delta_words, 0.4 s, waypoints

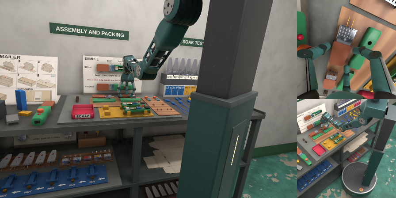R -125 307 1181, 0 100 0, 15 0 -99, 71, tips 0 -56 153, 24 14 152, -41 24 153. Base. Camera 357, 2 27 96, 100 -8 0

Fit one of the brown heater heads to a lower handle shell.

R down 10 tipaway 0 open 1t500500500i500500500m500500500 B500500500
